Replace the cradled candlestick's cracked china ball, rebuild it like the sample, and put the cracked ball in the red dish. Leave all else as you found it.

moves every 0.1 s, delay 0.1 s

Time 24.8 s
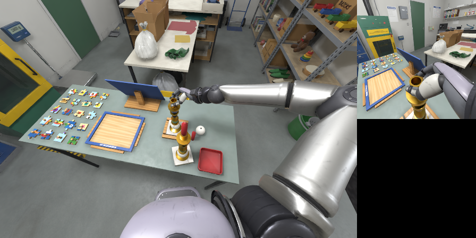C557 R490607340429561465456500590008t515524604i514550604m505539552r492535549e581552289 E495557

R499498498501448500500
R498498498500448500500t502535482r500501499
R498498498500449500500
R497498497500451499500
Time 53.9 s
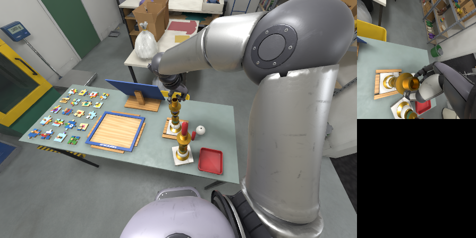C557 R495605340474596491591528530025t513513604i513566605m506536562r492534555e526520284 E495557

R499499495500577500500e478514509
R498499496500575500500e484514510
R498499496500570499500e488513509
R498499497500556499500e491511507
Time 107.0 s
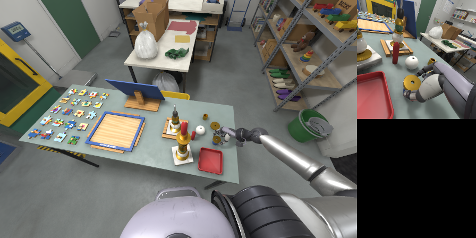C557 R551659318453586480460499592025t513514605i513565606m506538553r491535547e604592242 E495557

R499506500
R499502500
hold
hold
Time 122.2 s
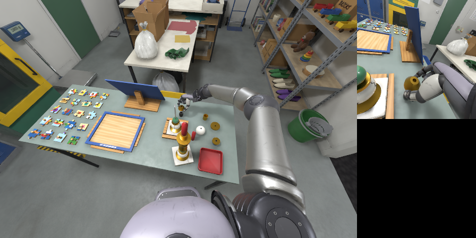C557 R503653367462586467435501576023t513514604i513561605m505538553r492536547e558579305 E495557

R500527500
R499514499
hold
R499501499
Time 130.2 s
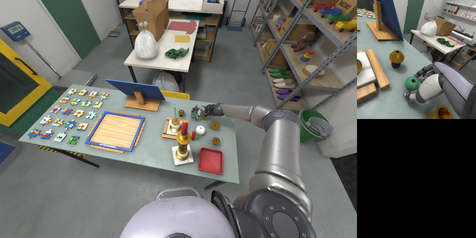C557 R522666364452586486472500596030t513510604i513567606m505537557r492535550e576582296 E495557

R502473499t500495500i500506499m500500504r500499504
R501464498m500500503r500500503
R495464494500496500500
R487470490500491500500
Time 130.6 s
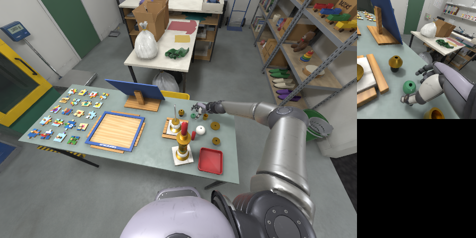C557 R523658364452586486472500596041t513503604i513575605m505537561r492534555e578574296 E495557

R479478486500484500500
R474483483500480500500
R471485481500478500500
R469485481500477500500
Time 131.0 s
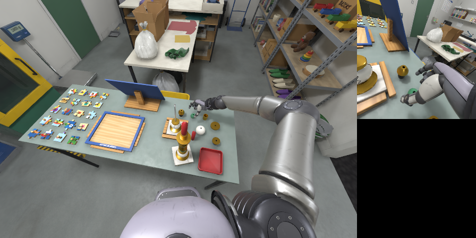C557 R517651360455586478457500590041t513503605i513575605m505537562r492534555e576570296 E495557

R469485481500477500500
R469486480500476500500
R469487480500477500500
R468489478500478500500
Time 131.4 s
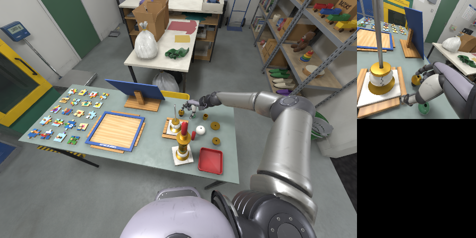C557 R508647353462586468435500576041t513503605i513575605m505537562r492534555e573568299 E495557

R468494475500481500500
R469501471500486500500
R474504473500491500500
R480505478
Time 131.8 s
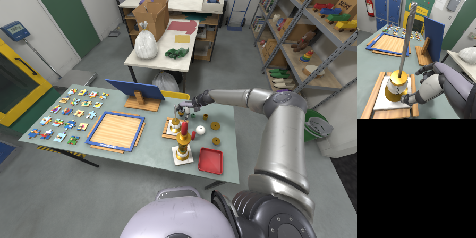C557 R498645345469587461422500562041t513503605i513575605m505537562r492534555e569568301 E495557

R488503486
R494502492
hold
hold
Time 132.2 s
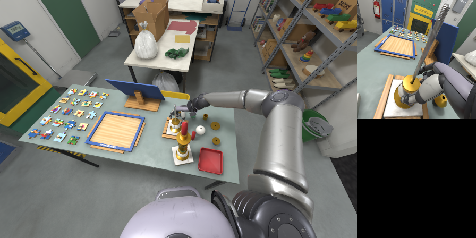C557 R494646341470587460420500560041t513503605i513575605m505537562r492534555e568567301 E495557

hold
Rt500504500i500494500
Rt500512500i500486500
hold
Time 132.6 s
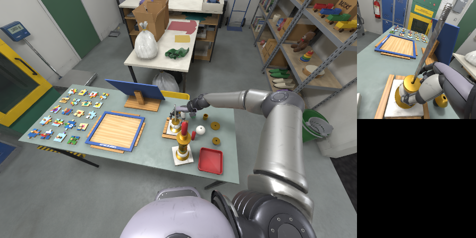C557 R494647341470586460420500560034t513506605i513570605m505537562r492534555e568568301 E495557

Rt500510500i500489500
Ri500499500
Rt500501500i500496500
Rt501505499i501491499m500500497r500500498
hold
R499499499t500508499i501488498r500500498
R499494499m500500497r500500498
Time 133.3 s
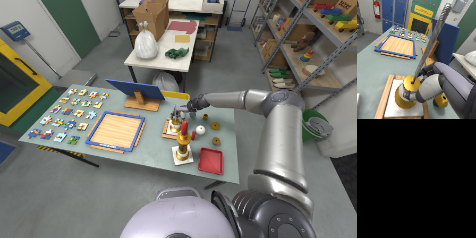C557 R494647341470586460420500560025t513512604i513564605m505537559r492534553e568568301 E495557

R499487499r500500498
R499473499m500500497r500500498
R500459499i501490499m500500497r500500498
R500448499
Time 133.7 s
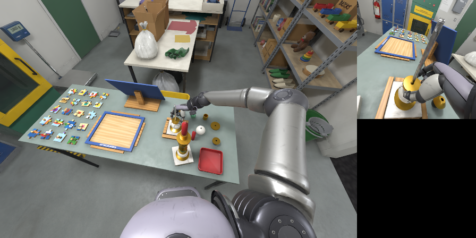C557 R494640341470586460420500560025t512512604i512563605m505537556r492534551e569563300 E495557

R500443499t501509499m500500498r500500498
R499442498e506466487
R499441498m500501498r500501498e506468486
R499441499e505471486
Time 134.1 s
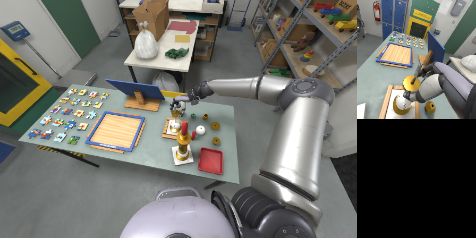C557 R494622341470587460420500560025t512512604i512564606m505537554r492534549e571552296 E495557

R499441499
R500446499
R502454501r500501499
R517472513500502500500
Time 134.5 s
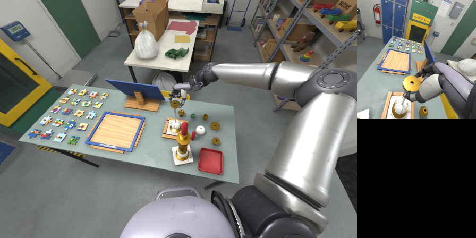C557 R495605341470587460420500560026t513512604i512563606m505538553r492535548e572544292 E495557

R532491527500504500500
R540516532500510500500
R539536531499516500500
R533550525500521499500
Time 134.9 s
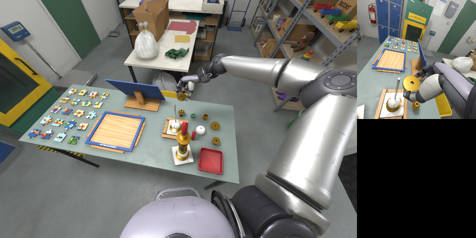C557 R505607350466586463426500567026t513512604i512563606m505538553r492536547e574547292 E495557

R528555520500524499500
R525558517500525499500
R524559516500525500500
R524559516500525500500
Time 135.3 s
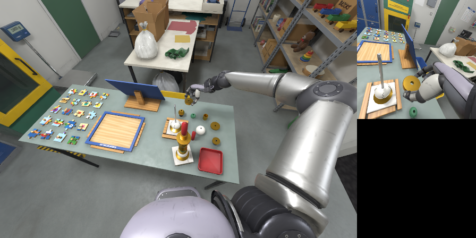C557 R514625357458586472446501584026t513512604i512563606m505538553r492536547e578554293 E495557

R523560516501525499500
R521563515501523499500
R518565513501520499500
R513562508500514500500
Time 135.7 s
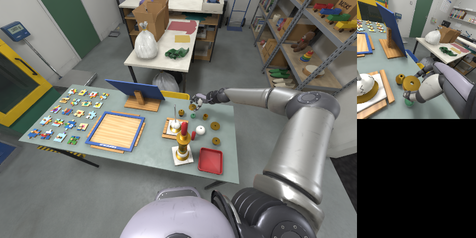C557 R520645362452586484469501595026t513512604i512563606m505538553r492536547e578565295 E495557

R508554505500509500500
R504540501
R501526500
R500514499t500508499
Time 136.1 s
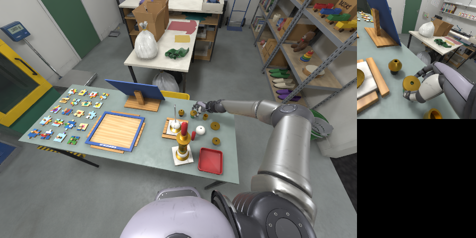C557 R523660364451586487476501597026t513512604i512563606m505538553r492536547e577576296 E495557

R499506499
hold
hold
hold
Rt500505499i501495499
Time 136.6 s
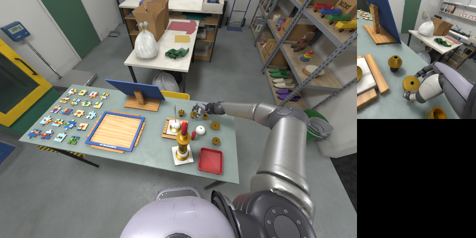C557 R523662364451586488476500597026t513512604i512563606m505538553r492536547e577578296 E495557

R499500499500498500500t501500500i500500501
R499499499500497500500t500499500i500502500
R499499499500497500500t500497500i500503500
R499499500500497500500t500496500i500503499
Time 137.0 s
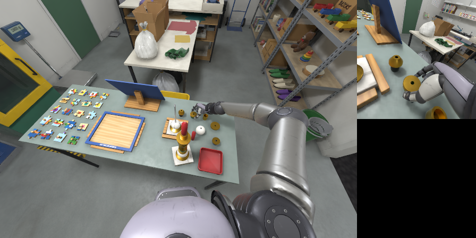C557 R523662364451586487474501597029t513510604i512565606m505538553r492536547e577579296 E495557

R499498500500497500500t500492500i500509499m500499502r500499502
R500492500501499500500t500485500i500516499m500499506r500499504
R501485499i500516500m500498506r500499504
R502474498500501500500t500492500m500499506r500499505
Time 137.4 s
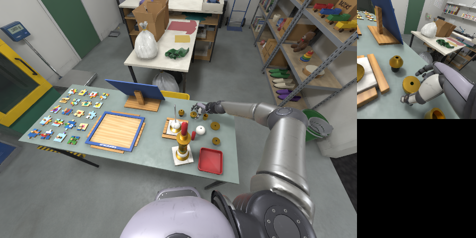C557 R523660364452586486472500596049t512497605i512580605m505536557r492535550e578578295 E495557

R500467497500500500500m500500504r500499504
R493469494500495500500m500501503r500499504
R485476489500489499500
R478483485500483499500
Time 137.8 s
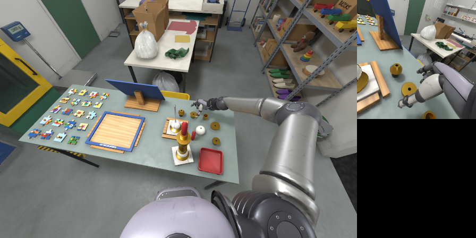C557 R521651362452586484469500595053t513495605i512584605m505537562r492534555e579570295 E495557

R473487483500479500500m500500501
R470491481500477500500
R469495481500477500500
R469499481500476500500
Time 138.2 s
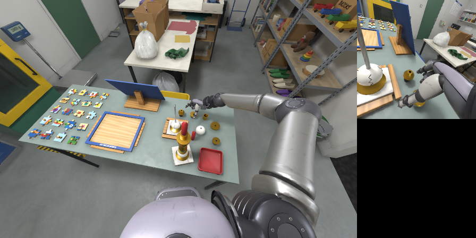C557 R513648357458587474447500585053t512495605i512584605m505537562r492534555e576569297 E495557

R469501481500476500500
R469504481500477500500
R471505482500479500500
R477505485500483500500
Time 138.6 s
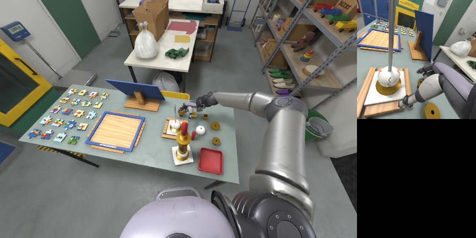C557 R504649351466587464427500569053t512495605i512584605m505537562r492534555e571572300 E495557

R483504489500488500500
R490503493500493500500
hold
hold
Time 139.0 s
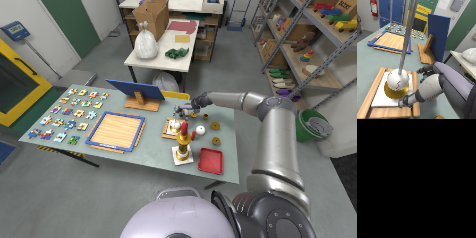C557 R500650348470587460420500561053t512495605i512584605m505537562r492534555e568573302 E495557

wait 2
Ri501500500
Rt500499500i503501500m499501510
Rt500497499i505503499m499510527
Rt500496499i506505499m499533540
Rt500496499i505504499m501550533
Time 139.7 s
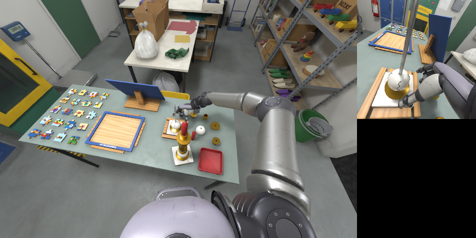C557 R500651348470587460420500560057t512493604i516585605m504539580r492534555e568574302 E495557

Rm501541516
Rm501526503
Rm500510499
Rm500505500
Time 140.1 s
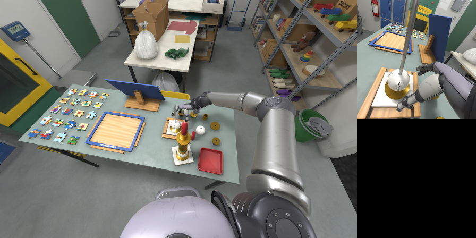C557 R500651348470587460420500560081t512490603i520589604m505586606r492534555e568573302 E495557

R498500498t500504501i500496501m500496500
R496502495
R492504490t500506501i500494501
R487508483t500506500i500495500m500496500
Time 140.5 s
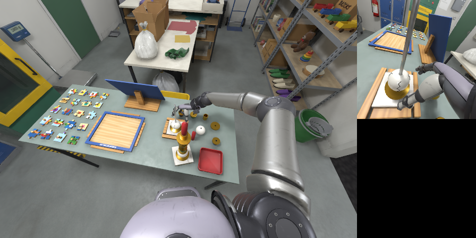C557 R499651347470587460420500561079t512493604i520585605m505585605r492534555e568574302 E495557

R485508480t500503501i500499500m500499500
R486507482t500507501i500498500m500497500r500500499
R490504487t500501500i501500500m501500500r500500501
Rt500505500i500497500m500498500r500500499
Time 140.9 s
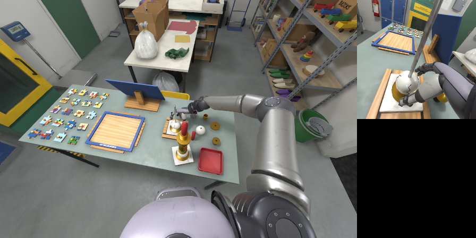C557 R495653342470587460420500561070t512499605i520582606m505582605r492534555e568574302 E495557

Rt500506500i500496500m500497500r500500497
Rt500499500i500499500m500499500r500501500
Rt500496499m500499500r500500501
Rt500495499
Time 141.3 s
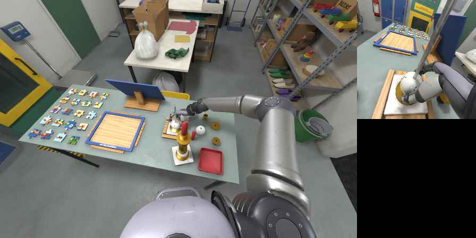C557 R494654341470587460420500561064t512502605i520579606m505580605r492534554e568574302 E495557

hold
Rt500507500i500492500m500492500
Rt500512500i500489500m500488500
Rt500512500i500489500m500488500
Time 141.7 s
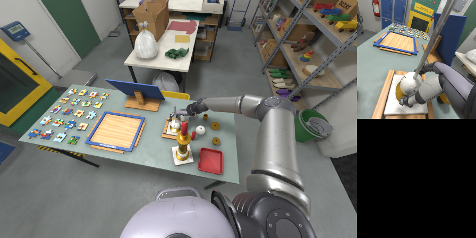C557 R494654341470587460420500560062t513502605i520576606m505576606r492534555e568574302 E495557

Rt500501500i500501500m500499500
Rt500503500i500501500m500500499r500500499
Rt501508500i499498500m500498499r500500497
Rt501511500i499496500m500495499
hold
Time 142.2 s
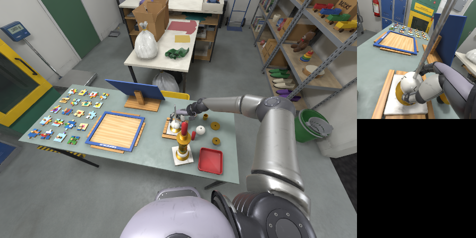C557 R494654341470587460420500560051t513508605i520572606m505571605r492534554e568574302 E495557

R499496499t500511499i500494499m500493499r500500498
R499491499r500500498
R498480499r500500498
R499467499r500500498
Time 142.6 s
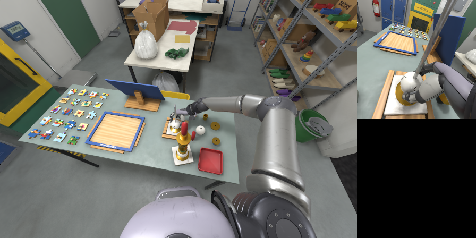C557 R494652341470587460420500561049t512508605i520570605m505570605r492534551e568572301 E495557

R499454499
R499447499r500501498
R499443499
R499442499
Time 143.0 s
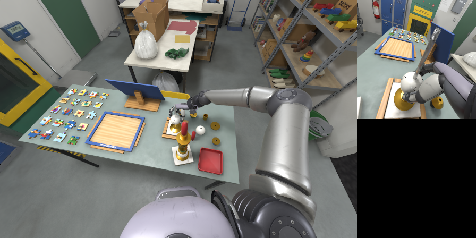C557 R494637341470587460420500561049t512508605i520570605m505570605r492535549e570561299 E495557

R499441499r500501499
R499441499e506470487
R499441499
R499441499
